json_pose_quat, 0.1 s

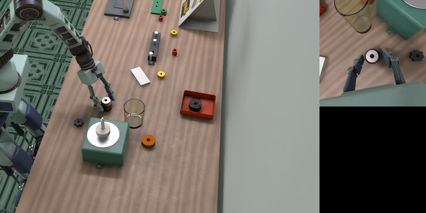R 455 2 931, 39 -28 -88, -57 -82 0, 67. Base. Camera 617 -1240 2388, 4 65 -76, 100 2 7
{"arm": {"position": [0.455, 0.002, 0.931], "rotation": [0.075, 0.925, -0.287, 0.236], "gripper": 0.067}, "base": [0.000, 0.000, 0.000]}

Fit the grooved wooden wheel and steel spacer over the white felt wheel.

{"arm": {"position": [0.455, 0.002, 0.926], "rotation": [0.074, 0.925, -0.287, 0.237]}}
